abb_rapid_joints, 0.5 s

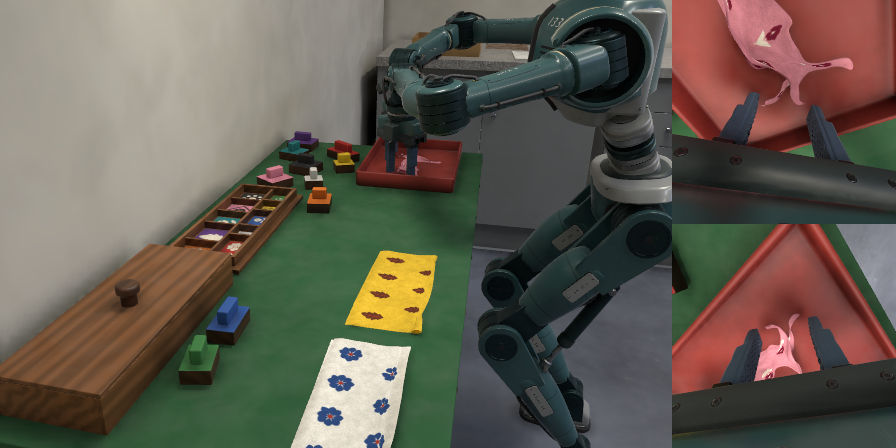R joints 86 27 -97 98 -94 81 99, 449 -77 36, 0 1 -100, -47 -88 0, 52. L joints 75 34 -85 106 78 -90 -53, 420 107 30, -2 0 -100, -82 57 1, 54. Torso joints 315. Base. Camera 218 1477 490, 23 -89 -40, -97 -25 0
T_ROB_R: MoveAbsJ [86.4,27.0,-97.3,97.6,-94.1,81.4,99.1], vmax, fine, tool0;
T_ROB_R: g_MoveTo 51.9;
T_ROB_L: MoveAbsJ [75.4,33.9,-85.4,105.9,78.2,-90.0,-53.3], vmax, fine, tool0;
T_ROB_L: g_MoveTo 53.6;
Set_torso [314.7];
Set_base [0.0,0.0,0.0];

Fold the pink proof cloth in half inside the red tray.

T_ROB_R: MoveAbsJ [85.0,26.8,-98.4,97.1,-95.8,79.6,88.2], vmax, fine, tool0;
T_ROB_L: MoveAbsJ [74.5,33.7,-86.5,105.4,77.1,-88.8,-60.3], vmax, fine, tool0;
